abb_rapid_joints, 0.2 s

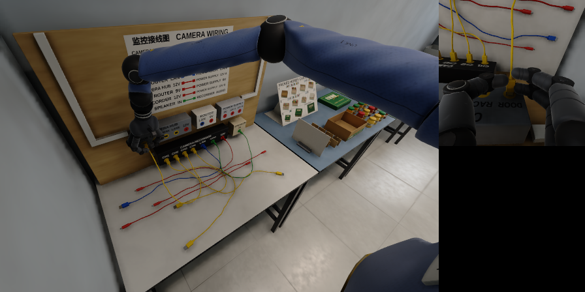R joints 91 17 -106 72 -69 3 61, 936 -35 213, 10 6 -99, 8 99 7, 6, tips 0 -17 159, 15 8 160, -15 15 160. Torso joints 879. Base. Camera 288 185 822, 51 -53 -68, -68 -73 6
MoveAbsJ [90.6,17.0,-106.1,71.7,-68.8,2.7,60.8], vmax, fine, tool0;
g_MoveTo 6.2;
Set_thumb [0.0,-17.3,159.1];
Set_index [15.2,8.2,160.1];
Set_middle [-15.2,14.6,160.4];
Set_torso [878.6];
Set_base [0.0,0.0,0.0];

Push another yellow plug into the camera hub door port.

MoveAbsJ [90.6,16.5,-106.2,70.1,-68.8,3.3,59.8], vmax, fine, tool0;
g_MoveTo 0.0;
Set_thumb [0.0,0.7,147.6];
Set_index [15.2,-5.9,151.6];
Set_middle [-15.2,-0.9,152.0];
